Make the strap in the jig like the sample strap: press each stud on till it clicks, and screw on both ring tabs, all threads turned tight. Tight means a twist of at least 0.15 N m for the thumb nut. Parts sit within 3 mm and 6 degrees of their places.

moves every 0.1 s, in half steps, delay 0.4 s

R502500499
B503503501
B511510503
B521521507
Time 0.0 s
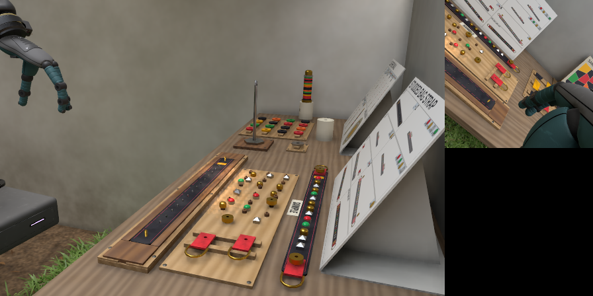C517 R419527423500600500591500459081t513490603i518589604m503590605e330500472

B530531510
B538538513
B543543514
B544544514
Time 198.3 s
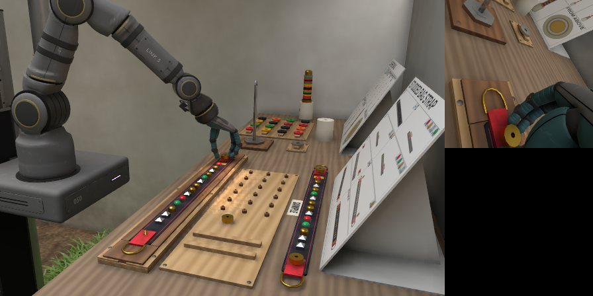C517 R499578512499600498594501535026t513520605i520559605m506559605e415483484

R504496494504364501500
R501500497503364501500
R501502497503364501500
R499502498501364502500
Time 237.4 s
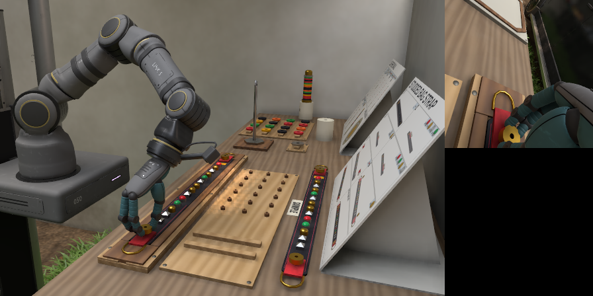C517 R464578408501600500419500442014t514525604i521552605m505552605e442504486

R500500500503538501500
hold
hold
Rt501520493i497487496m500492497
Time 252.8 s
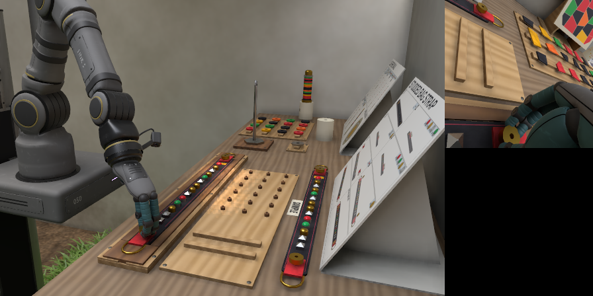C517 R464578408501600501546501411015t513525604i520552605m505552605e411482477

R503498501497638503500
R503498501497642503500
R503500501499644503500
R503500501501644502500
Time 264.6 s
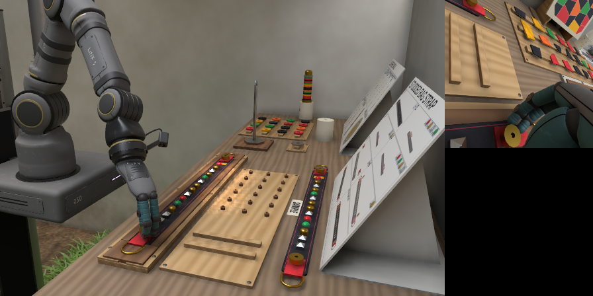C517 R464578408499600501546501411026t512520604i520558605m505559605e412482478

R502496499502426499500
R504496499501412497500
R504496499501396497500
R503498497501382497500
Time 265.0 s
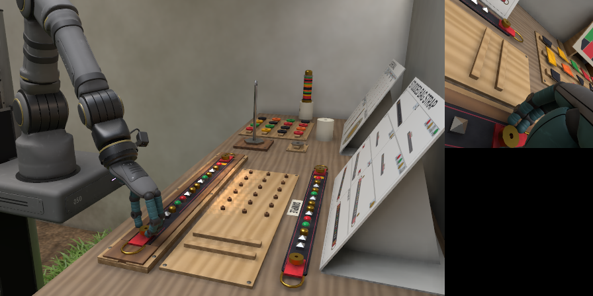C517 R464578408499600500572501431026t512520604i520558605m505559605e403482470

R501500497501372497500
R499502498502366499500
R499502498502364499500
R499504498503362501500
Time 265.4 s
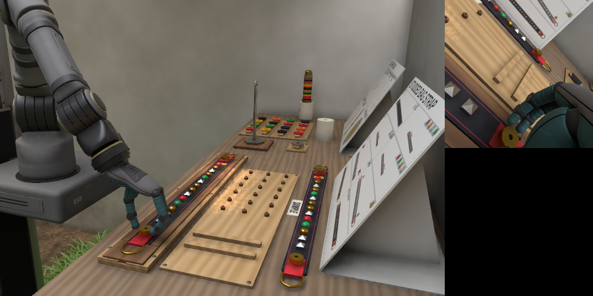C517 R464577408499600500596501471026t512520604i520558605m505559605e396484460

R499504498501364502500
R498506501501364502500
R498506501501364502500
R501506502501364502500
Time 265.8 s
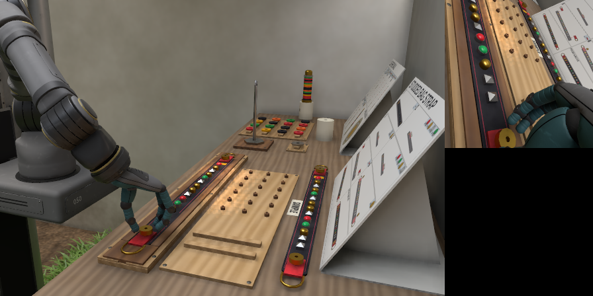C517 R465577407500600499589500546026t512520604i520558605m505559605e396494444

R501504502499392504500
R501502502499436504500
hold
hold
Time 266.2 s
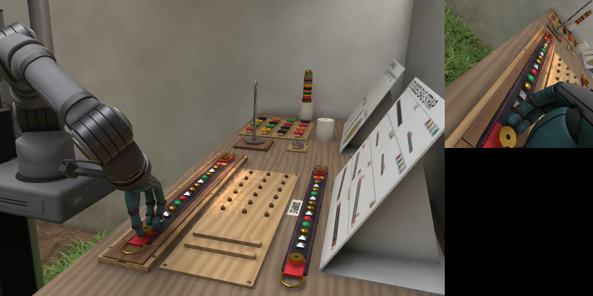C517 R464577407501600500528500596026t512520604i520558605m505559605e406509434

hold
Rt500501500
Rt500505500i500495500m500495500
R500502500500502500500
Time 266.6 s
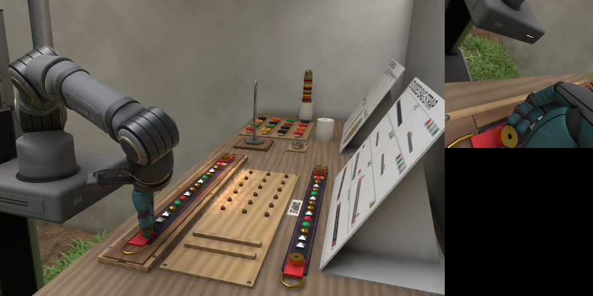C517 R464578407500600501481499598026t512520604i520558605m505559605e416517434

Rt500505500i500495500m500495500
R500502500500506500500t500499500i500497500m500495500
R500500500500518500500i500500499m500495500
R500500500500536500500t501505499i499497499m500499499
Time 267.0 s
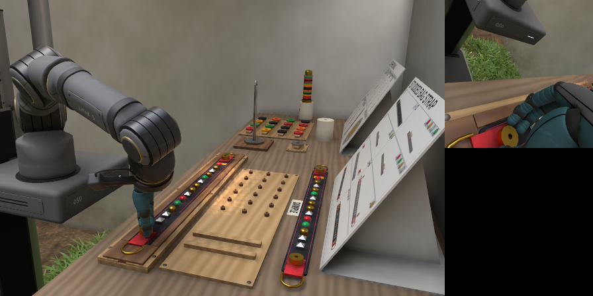C517 R464578407500600500481500598021t512523605i520556605m505557605e416517434

R500500500500572500500t502514497i499494499m500497498
R499500498500608500500t502520494i499491498m500494497
R498500501500632500500m500493497
R498498501500642500500t504519494i498490497m500492497
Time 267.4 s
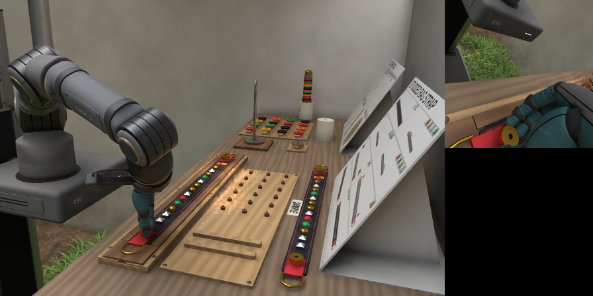C517 R464578407500600500487500599019t512522605i520554605m505553606e415517434

R498498501500644500500t505518494
R500498500500646500500
R498500501500646500500m499493497
R498500501500646500500
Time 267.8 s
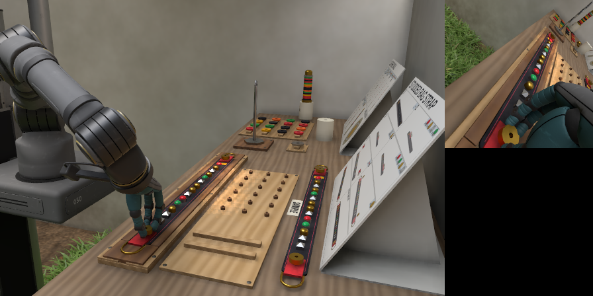C517 R464578407500600500546500589015t510526604i521553605m506552605e405508434

R498500501500644500500
R499500503500638500500
R499500503498614501500
R499500503497586499500
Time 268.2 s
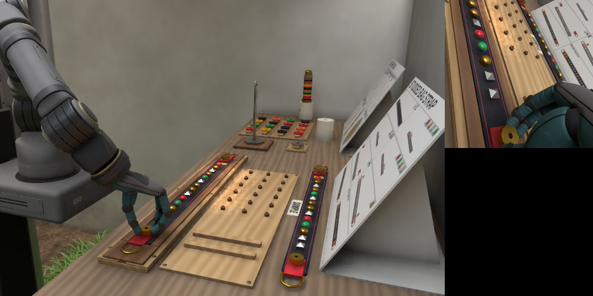C517 R464578407499600500597501524015t511525604i520553605m505552605e395493446

R501500502497562499500
R501500502500554500500t506518494
R501500502500550500500
R503500501500552500500e551500554
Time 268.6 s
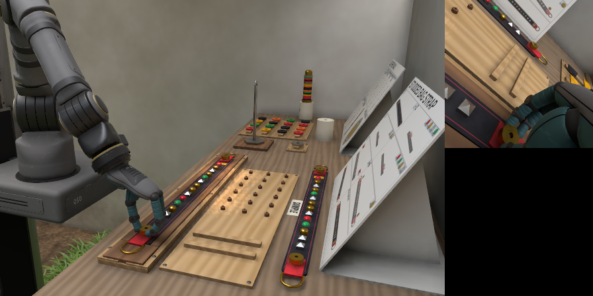C517 R464578407499600501587501451014t511526604i520553606m505552605e398483461

R503500501498554501500
R503500501498554501500e557508558
R503500501499556503500
R503500501499556503500
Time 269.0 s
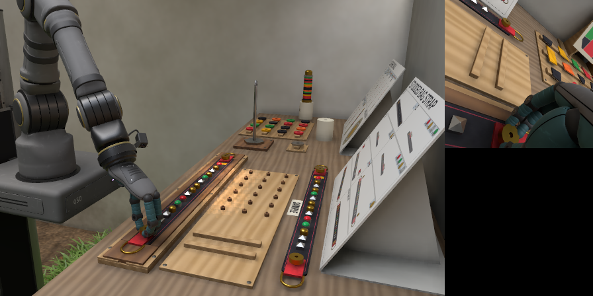C517 R464578407500600501566501425015t512526604i520554606m505552605e404482470

R504500501499568503500e566528559
R504500501499594503500
R504498499498620501500
R504498501496636501500
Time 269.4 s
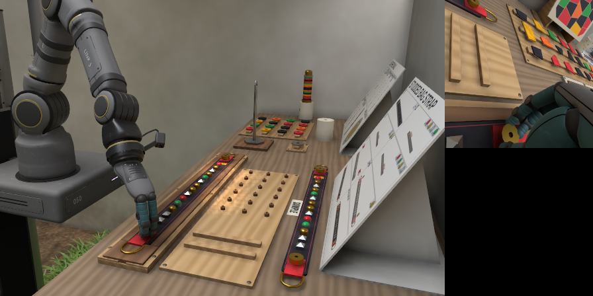C517 R464578407500600501539501408015t512526604i520554606m505552605e414483479

R504498501496642501500
R504500501499644503500
R504500501501644502500
R504502499501644502500
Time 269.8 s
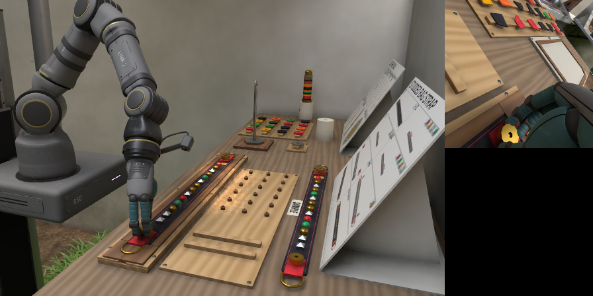C517 R464578407500600501484501401015t513525604i520554606m505551604e426489489

R502502499500644500500
R502502499502644499500
R502502499503626501500
R499500498503582501500t504518494i498489496m500494498
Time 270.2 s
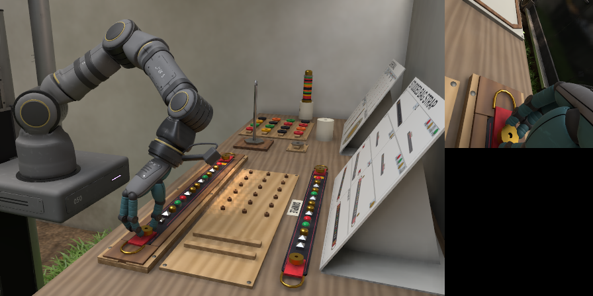C517 R464578408500600500416500446015t512525604i520554606m505552605e442505488

R500500500503538501500
hold
hold
Rt504514496i499491497m500496498
